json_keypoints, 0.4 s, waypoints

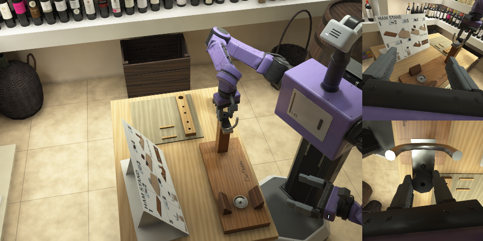R 400 -194 238, -1 0 -100, 98 -21 -1, 38. L 488 250 342, 39 -90 -19, -92 -40 1, 94. Camera 1109 550 1311, -38 -56 -73, -82 57 -1
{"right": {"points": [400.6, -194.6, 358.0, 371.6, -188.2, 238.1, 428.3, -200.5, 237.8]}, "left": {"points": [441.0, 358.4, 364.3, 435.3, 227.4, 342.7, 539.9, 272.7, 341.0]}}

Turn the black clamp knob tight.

{"right": {"points": [401.6, -195.0, 357.8, 397.2, -185.1, 237.8, 403.9, -204.2, 237.7]}, "left": {"points": [440.9, 358.3, 364.3, 435.4, 227.3, 342.6, 539.9, 272.9, 340.9]}}
